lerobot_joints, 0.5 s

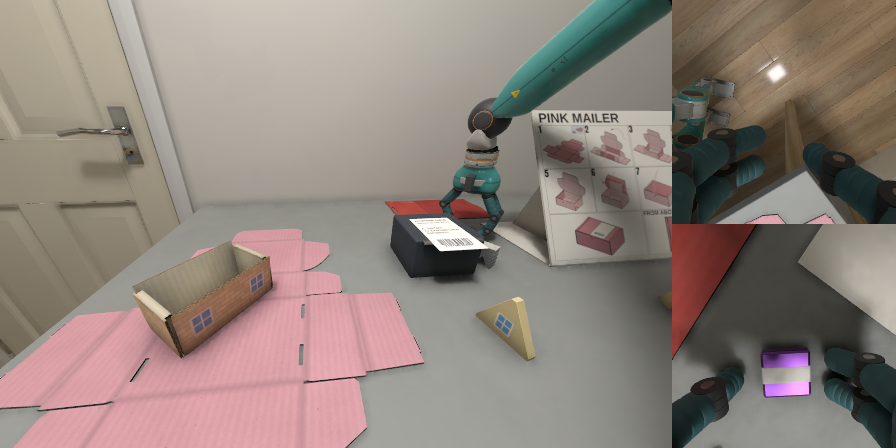R joints 97 106 -130 92 -76 45 -3, 297 -633 817, -2 -9 -100, -100 2 1, 55, tips 0 -37 145, 12 36 147, -12 36 146. L joints 85 90 -68 128 -81 84 71, 363 289 972, 0 0 -100, 97 23 0, 25, tips 0 22 145, 12 -20 146, -12 -21 147. Torso joints 467. Base. Head -45 25. Camera 172 -65 1049, 64 -64 -42, -71 -71 0
{"right_j1.pos": 96.7, "right_j2.pos": 106.2, "right_j3.pos": -130.2, "right_j4.pos": 92.0, "right_j5.pos": -75.8, "right_j6.pos": 45.5, "right_j7.pos": -3.0, "right_grip.pos": 44, "right_thumb_x.pos": 0.0, "right_thumb_y.pos": -36.6, "right_thumb_z.pos": 145.4, "right_index_x.pos": 11.5, "right_index_y.pos": 35.6, "right_index_z.pos": 146.6, "right_middle_x.pos": -11.5, "right_middle_y.pos": 35.7, "right_middle_z.pos": 146.1, "left_j1.pos": 84.5, "left_j2.pos": 89.6, "left_j3.pos": -67.6, "left_j4.pos": 127.7, "left_j5.pos": -81.3, "left_j6.pos": 83.7, "left_j7.pos": 71.0, "left_grip.pos": 20, "left_thumb_x.pos": 0.0, "left_thumb_y.pos": 21.8, "left_thumb_z.pos": 145.3, "left_index_x.pos": 11.5, "left_index_y.pos": -20.4, "left_index_z.pos": 146.2, "left_middle_x.pos": -11.5, "left_middle_y.pos": -20.7, "left_middle_z.pos": 146.6, "t1.pos": 467.2, "forward.pos": 0.0, "left.pos": 0.0, "turn_left.pos": 0.0, "pan.pos": -45.0, "tilt.pos": 25.1}

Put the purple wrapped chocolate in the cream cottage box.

{"right_j1.pos": 96.9, "right_j2.pos": 106.5, "right_j3.pos": -130.1, "right_j4.pos": 92.3, "right_j5.pos": -76.1, "right_j6.pos": 45.6, "right_j7.pos": -2.9, "right_grip.pos": 19, "right_thumb_x.pos": 0.0, "right_thumb_y.pos": -18.8, "right_thumb_z.pos": 145.6, "right_index_x.pos": 11.5, "right_index_y.pos": 17.9, "right_index_z.pos": 146.8, "right_middle_x.pos": -11.5, "right_middle_y.pos": 20.0, "right_middle_z.pos": 146.8, "left_j1.pos": 84.6, "left_j2.pos": 89.7, "left_j3.pos": -67.5, "left_j4.pos": 127.7, "left_j5.pos": -81.3, "left_j6.pos": 83.8, "left_j7.pos": 71.0, "left_grip.pos": 20, "left_thumb_x.pos": 0.0, "left_thumb_y.pos": 22.1, "left_thumb_z.pos": 146.0, "left_index_x.pos": 11.5, "left_index_y.pos": -20.3, "left_index_z.pos": 146.1, "left_middle_x.pos": -11.5, "left_middle_y.pos": -21.1, "left_middle_z.pos": 146.7, "t1.pos": 466.9, "forward.pos": 0.0, "left.pos": -0.1, "turn_left.pos": 0.0, "pan.pos": -44.9, "tilt.pos": 25.1}
